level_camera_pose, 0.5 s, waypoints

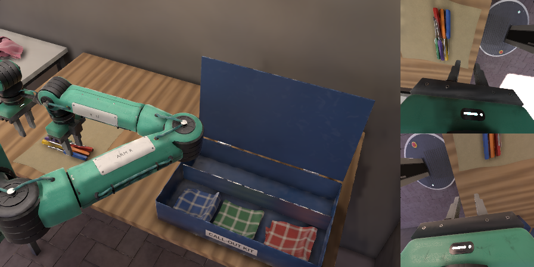R -384 851 827, 1 100 1, 43 -1 90, 34. L -554 852 909, 1 100 0, -43 0 -90, 33. Base. Camera 1041, 0 69 72, 100 -1 0
R404713457501600501543499590034 L361713477501600500457500410033 B500500500

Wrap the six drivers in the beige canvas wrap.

R404713457500600501543499590034 L362713477501600500458500409033 B492572499
